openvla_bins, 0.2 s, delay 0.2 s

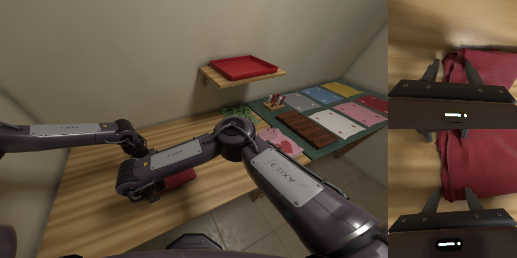R -162 274 581, -2 44 90, 90 -38 21, 56. L -214 199 659, 11 66 74, 90 -39 22, 56. Base. Head 0 45. Camera 643, 0 -70 -71

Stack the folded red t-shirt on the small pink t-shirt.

128 132 132 128 128 128 130 128 132 132 128 128 128 131 128 128 128 128 128
